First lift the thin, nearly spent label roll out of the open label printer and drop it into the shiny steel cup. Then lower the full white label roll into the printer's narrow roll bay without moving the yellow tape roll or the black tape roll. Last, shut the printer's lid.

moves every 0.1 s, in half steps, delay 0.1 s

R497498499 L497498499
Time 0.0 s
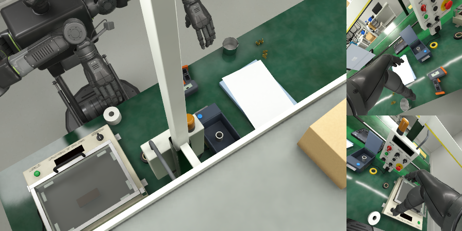C565 R427750393500600500551500414096t515488623i521606624m504606625r487607622l472604602e343713379 L501767455500600500448500586096t515512623i521394624m504394625r487393622l472396602e481767536

hold
Li501500500r500511501l500502501
Li502500500m501500500r500542494l502524507
Lm502500500r502564467l506554496
Li502500500r503553448l507562468
Lr502525453l504539454
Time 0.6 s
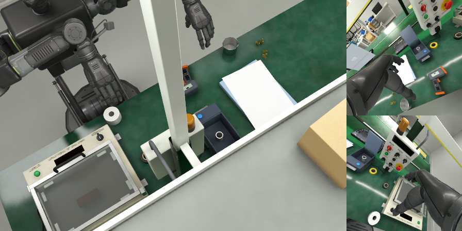C565 R427750393500600500551500414096t515488623i521606624m504606625r487607622l472604602e343713379 L501767455500600500448500586096t515512623i523395624m505394625r488435615l474421609e481767536

Lr501504475l502513462
Ll500499484
Li500502501r500500497l501500495
L501510497497500499500t500494501i500509501m500506500l501500497
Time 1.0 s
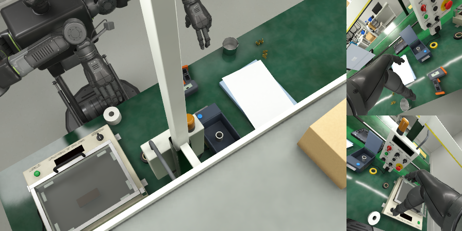C565 R427750393500600500551500414096t515488623i521606624m504606625r487607622l472604602e343713379 L501767455500600500448500586096t515512623i524395624m506394625r490460568l478461562e481767536

L506528493493502499500t500489501i500514501m500512500
L515556485486504497500t500489501i500512500m500512500l500500499
L523582478480506498500t500488500i500510499m500512500
L528596463480506498500t500487500i500511500m500512500
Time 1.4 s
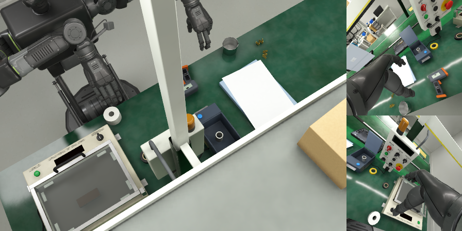C565 R427750393500600500551500414096t515488623i521606624m504606625r487607622l472604602e343713379 L503773453501600495450505586082t515503624i524408626m506404625r490460566l479461560e480776535

L528598447483508496500t500487500i500512500m500512500
L526588431489508494500t500488500i500506500m500512500
L523580419493506494500t500496500i500505500m500505500
L522568407497506493500t500497500m500505500
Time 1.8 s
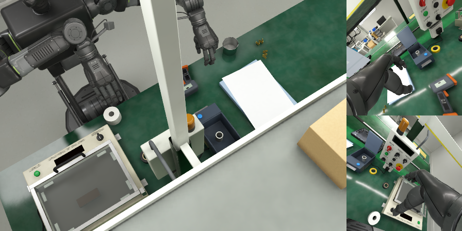C565 R427750393500600500551500414096t515488623i521606624m504606625r487607622l472604602e343713379 L509792443502599484454515588054t515488624i524420625m506418625r490460566l479461560e475793532

L519560399501506493500t500501500i500501500m500501500e525500440
L519552393508506493500t500492499i500504499m500505499r500499499l500500499e526512411
L517544389510504494500t500498500i500501500m500501500r500499500l501500500e521522388
L516536385514504492500t500494500i500503500m500503500
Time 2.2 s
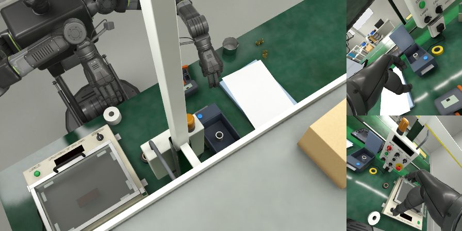C565 R427750393500600500551500414096t515488623i521606624m504606625r487607622l472604602e343713379 L513805424505599485459516590048t515485624i524423625m506423625r490460566l478461560e479794520

L512530383516504491500t500501500i500499500m501499500
L510526381518504491500t500501500i500499500
L510522381519504492500
L514524391517502493500m500499500
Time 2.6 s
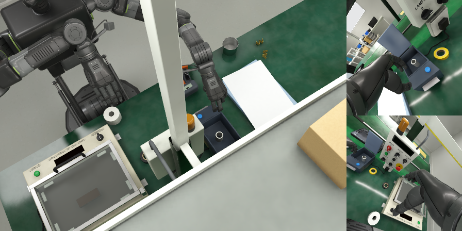C565 R427750393500600500551500414096t515488623i521606624m504606625r487607622l472604602e343713379 L516813401509600496462507592043t515482624i524424625m507424625r490459566l479461560e481796494

L519530404512502493500
R497498503 L522534428
L520528453503500497500
L514516477
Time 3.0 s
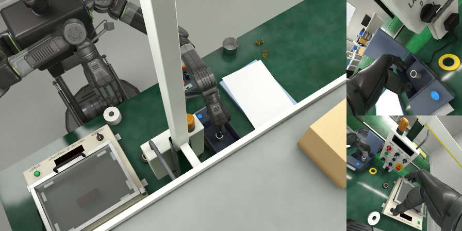C565 R427750392500600500551500414096t515488623i521606624m504606625r487607622l472604602e343713379 L519819382512599505465500594045t515483624i524423625m507423625r490459566l479461560e478793471

L505504491
hold
hold
hold
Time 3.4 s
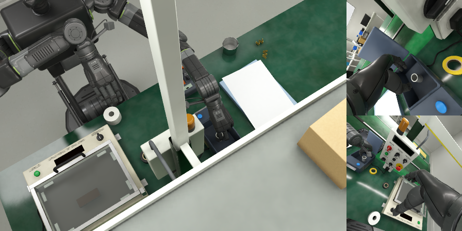C565 R427750393500600500551500414096t515488623i521606624m504606625r487607622l472604602e343713379 L521822378513599505464500593045t515483624i524423625m507423625r490459566l479461560e476792468

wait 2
L499494503
hold
L496494502
hold
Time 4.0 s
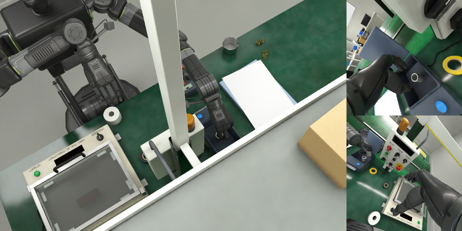C565 R427750393500600500551500414096t515488623i521606624m504606625r487607622l472604602e343713379 L521822379513599505464500593045t515483624i524423625m507423625r490459566l479461560e477792468

hold
L498500501
L498518501
L498538501
L496556502
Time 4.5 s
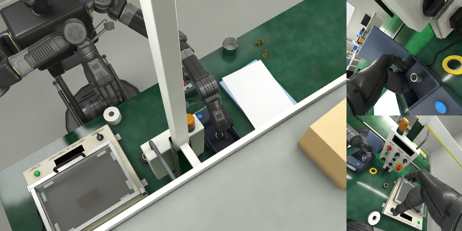C565 R427750393500600500551500414096t515488623i521606624m504606625r487607622l472604602e343713379 L521824379513599505464500593045t515483624i524423625m507423625r490459566l479461560e476793468

L496560502t500497500i500502500m500502500
L496554500t500495500i500504500m500504500
L497540499i500505500m500504500
L498522501t500496500i500504500m500504500
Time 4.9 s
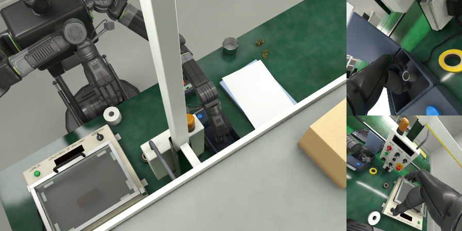C565 R427750393500600500551500414096t515488623i521606624m504606625r487607622l472604602e343713379 L521835379513599505464500593039t515480624i524426625m507426625r490459566l479461560e474797469

Lt500497500i500504500m500504500
Lt500497500i500504500m500504500
Lt500497500i500504500m500504500
Lt500497500i500504500m500504500
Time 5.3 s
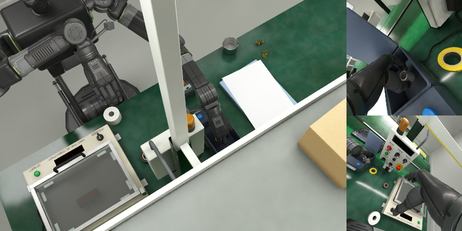C565 R427750393500600500551500414096t515488623i521606624m504606625r487607622l472604602e343713379 L521838379513599505464500593031t515476624i524431625m506430625r490459566l479461560e474798469

Lt500496500i500504500m500504500
Li500504500m500504500
Lt499500500i499500500m499500500
Lt500493498i499502499m500502499r500500499l500500499
Lt501486497i499505499m500505498r500500497l500500497
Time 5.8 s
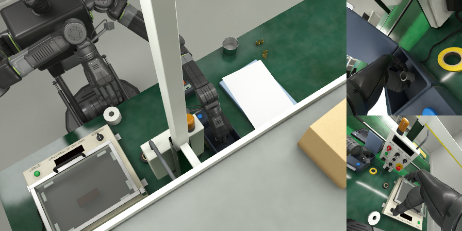C565 R427750393500600500551500414096t515488623i521606624m504606625r487607622l472604602e343713379 L521837379513599505464500593026t515475625i524434625m506433625r490459566l479461560e474798469

Lt502483495i499508498m500508497
Lr500500497
Lt501485496i499509498m499510497r500500497l501499497
L498484501
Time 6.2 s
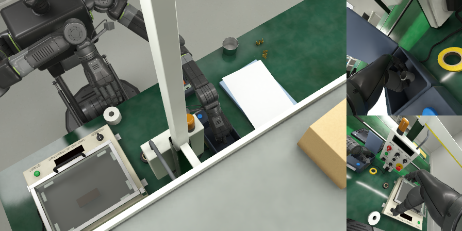C565 R427750393500600500551500414096t515488623i521606624m504606625r487607622l472604602e343713379 L521838379513599505464500593023t515472624i523434625m506433625r490460563l479461557e474798469

L498460501m500509497r500500497
L498426501t501485496r500500497l500500498
L498398505
L502394525498500501500r500499497l500500498
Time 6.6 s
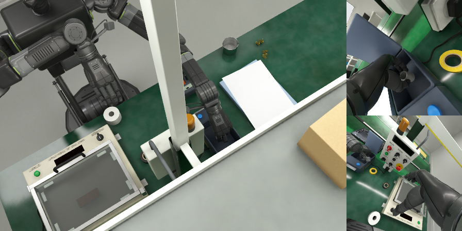C565 R427750393500600500551500414096t515488623i521606624m504606625r487607622l472604602e343713379 L521831379513599505464500593022t515472624i523435625m506435625r490460560l479460554e475796468

L506412558
L514444592499502503500
L518474612500504504500r500499499l500499499
L519494620500504504500
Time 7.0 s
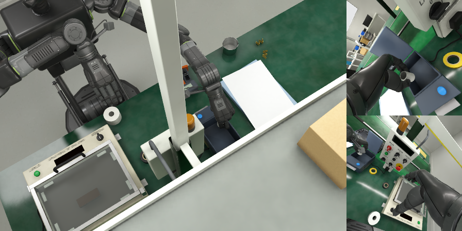C565 R427750393500600500551500414096t515488623i521606624m504606625r487607622l472604602e343713379 L523814388513599504464501593022t515472624i523436625m506435625r490459557l479460552e480792476

L517502621500502504500
L517502621500502504500r499499499l500499499
L519502620500502506500
L520502622500504506500e499476615
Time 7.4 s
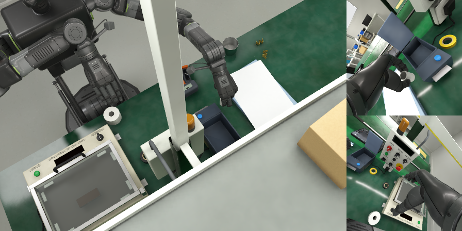C565 R427750393500600500551500414096t515488623i521606624m504606625r487607622l472604602e343713379 L527814412510599503466501594022t515472624i523436625m506435625r490458557l478459551e483793498

L520502622498504505500
L520502622498502505500
L519502620500502504500
L519500620500502504500e476468590
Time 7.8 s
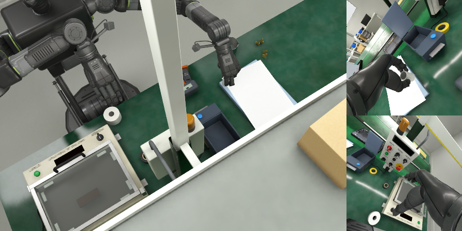C565 R427750393500600500551500414096t515488623i521606624m504606625r487607622l472604602e343713379 L531815436507600501468501595022t515472624i523436625m506435625r490458556l478458551e482788521

L516500619500504504500e469490573
L516500619e466516555
L519502620500502504500
L519504620500502506500
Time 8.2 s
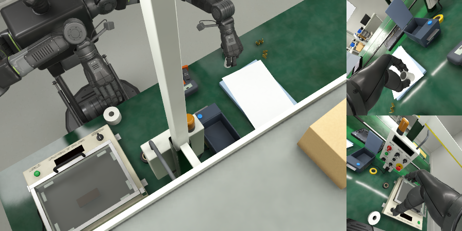C565 R427750393500600500551500414096t515488623i521606624m504606625r487607622l472604602e343713379 L535815459505600500470501595022t515472624i523436625m506435625r490458556l478458551e476785536

L519504620500502506500
L517510614502502504500
L515516606502502504500
L509526581502502504500
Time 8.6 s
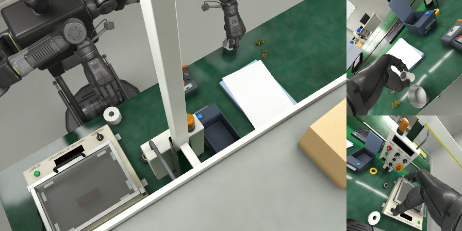C565 R427750393500600500551500414096t515488623i521606624m504606625r487607622l472604602e343713379 L540816482502600499471501596022t515472624i523436625m506435625r490458556l478458551e470791541

L506536545
L501534517
hold
hold
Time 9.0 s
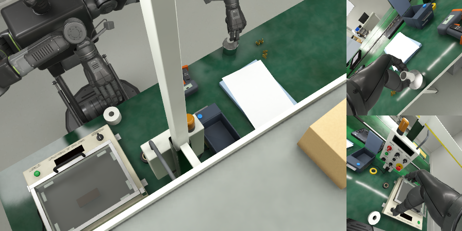C565 R427750393500600500551500414096t515488623i521606624m504606625r487607622l472604602e343713379 L542822493501600499472501596022t515472624i523436625m506435625r490458556l478458551e468793543

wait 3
L497498499
hold
L497498497
hold
hold
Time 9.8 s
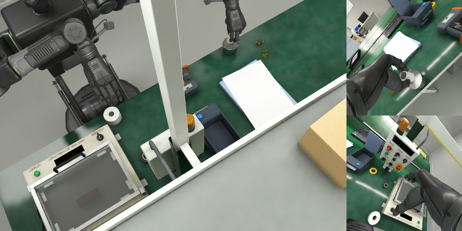C565 R427750393500600500551500414096t515488623i521606624m504606625r487607622l472604602e343713379 L541823493500600500472500596022t515472624i523436625m506435625r490458556l478458551e468794543

hold
L498516501
L498532501t500488497i499506498m500506498
L498540501t500496499i500502499m500502499
L499530498t500501500i500499500m500499500
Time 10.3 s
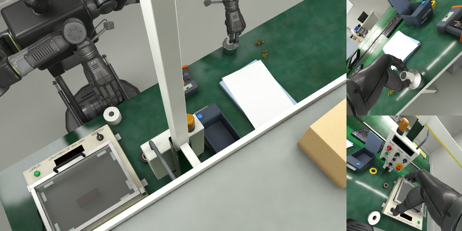C565 R427750393500600500551500414096t515488623i521606624m504606625r487607622l472604602e343713379 L541826493500600500472500596022t515472624i523436625m507435625r490458556l478458551e467795542

L497518499t500501500m500499500
Lt500501500i500498500m500498500
Lt500502500i500498500m500498500
Lt500505500i500493500m500494500r500501501l500501501
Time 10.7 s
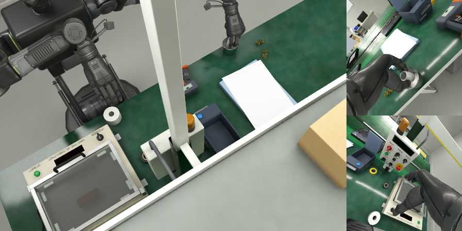C565 R427750393500600500551500414096t515488623i521606624m504606625r487607622l472604602e343713379 L541831493500600500472500596027t515475624i524434625m507433625r490458556l478458551e466797542

Lt500506500i500493500m500494500r500503503
Lt500504500r500502506l501502505
Ll501501503
L497484499501502502500l501501506
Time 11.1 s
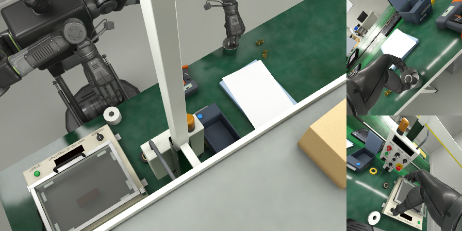C565 R427750393500600500551500414096t515488623i521606624m504606625r487607622l472604602e343713379 L541830493500600500472500596039t515480624i524427625m507426625r490460559l478460552e466797542

L495460498r500500502
L479440487500506500500t500505500i500495500m500495500r500500502l500501504
L451436470497512499500t500511500i500489500m500490500r500500502l500500502e493492514
L425450455497520497500t500516500i500485500m500485500r500500502
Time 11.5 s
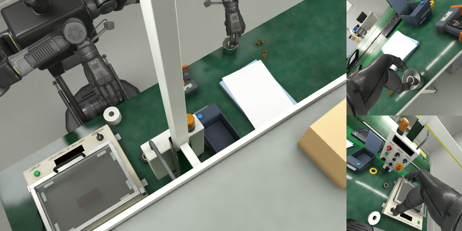C565 R427750393500600500551500414096t515488623i521606624m504606625r487607622l472604602e343713379 L540824492500600500474500597041t515481624i524425625m507425625r490460563l479461558e467795543

L406474444497524499500t500518500i500483500m500483500r500500502
L400496440496528500500t500516500i500486500m500484500
L396504437496528500500i500490500
L396504437496528500500
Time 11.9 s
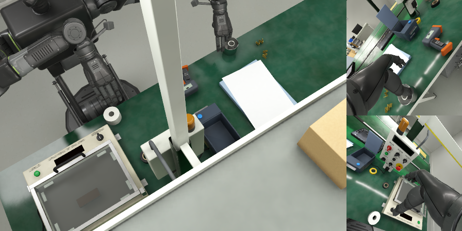C565 R427750393500600500551500414096t515488623i521606624m504606625r487607622l472604602e343713379 L523818482501600498489502599080t515501624i524406626m507406626r490460565l478461559e463798545

L396502437496528500500
L395502435496528500500
L398502436496528500500
L398502436496528500500
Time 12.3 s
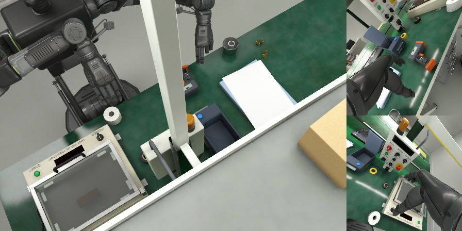C565 R427750393500600500551500414096t515488623i521606624m504606625r487607622l472604602e343713379 L503819470502600495508505600090t515506624i524401626m507401625r490460566l478461559e458804545

L398502436496528500500
L398502436496528500500e503504492
L396502437496528500500e511500489
L396502437495528498500
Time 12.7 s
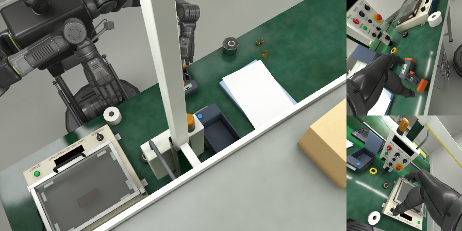C565 R427750393500600500551500414096t515488623i521606624m504606625r487607622l472604602e343713379 L483820457502600492527507596090t515506624i524401626m507401625r490460566l478461559e458806543

L398504436495528498500
L398502436495528498500
L398502436496528500500
L398502436496528500500e530510442
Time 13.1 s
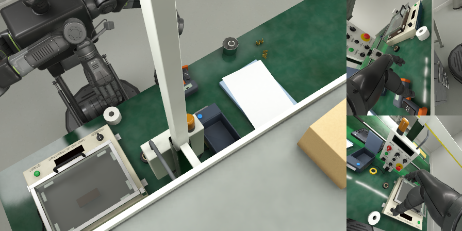C565 R427750393500600500551500414096t515488623i521606624m504606625r487607622l472604602e343713379 L463821445501599490545509589090t515506624i524401626m507401625r490460566l478461559e462805539

L397502434496528500500e526522427
L397502434495528498500e516534413
L397502434495528498500e507540402
L397500434493528499500e495546394
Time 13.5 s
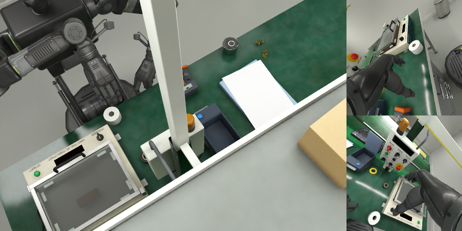C565 R427750393500600500551500414096t515488623i521606624m504606625r487607622l472604602e343713379 L443822433500599487561510578090t515506624i524401626m507401625r490460566l478461559e468808525

L398500436496528500500e486546387
L398502436496528500500e476542384
L398502436496528500500e470536385
L405506442495526498500e465528400
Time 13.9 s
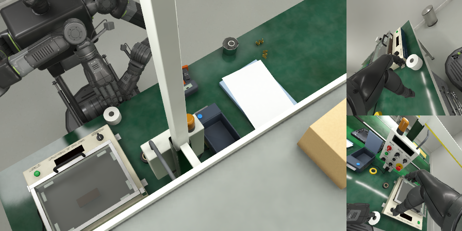C565 R427750393500600500551500414096t515488623i521606624m504606625r487607622l472604602e343713379 L423823420498599485575511565090t515506624i524401626m507401625r490460566l478461559e465817502

L417514450495522498500e463524420
L440524464497516499500
L466532481
L487528495498504501500
